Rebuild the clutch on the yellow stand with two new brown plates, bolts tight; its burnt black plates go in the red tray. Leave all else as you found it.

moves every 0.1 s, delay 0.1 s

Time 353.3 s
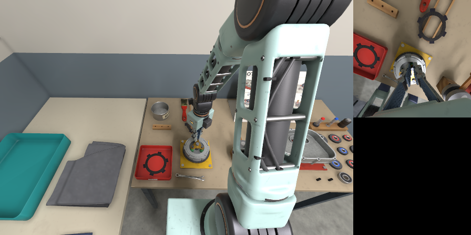C551 R520657353499600499583501556009e528511309

R504500500500555499500e481500497
R504500500500556499500e483501497
R504500499500555499500e484501498
R504500498500555499500e484501498
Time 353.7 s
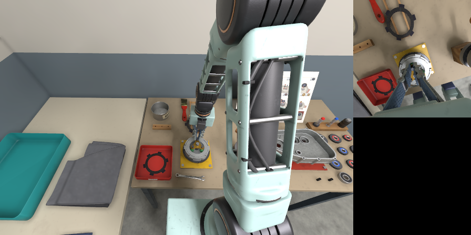C551 R522657353499600499597501476009e521511308

R503500498500550499500e485501498
R502500498500543499500
R502499498500526499500
R501499499500510500500
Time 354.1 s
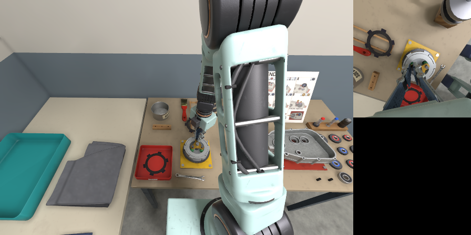C551 R523657353499600499551500414009e514512307

hold
hold
R500500501500480499507
R499500502500460500500
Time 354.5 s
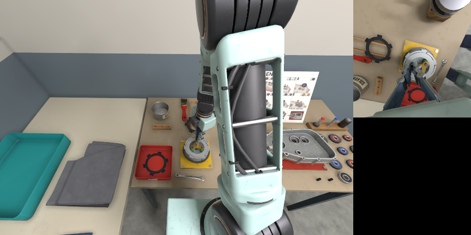C551 R523657352499600500547500412009e514512307

R498500502500449500500
R497499502500444500500
R496499501500442500500
R496500501500442500500
